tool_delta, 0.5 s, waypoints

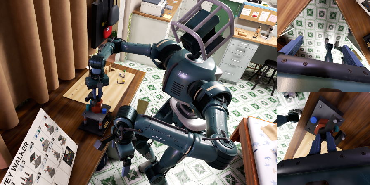R -120 710 828, 1 100 0, -87 1 -49, 16. L 25 639 414, 0 100 0, -37 0 93, 110. Base. Camera 930, 9 62 78, 99 -15 0

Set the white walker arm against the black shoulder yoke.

R484486476500502500501 L500500500 B500500500
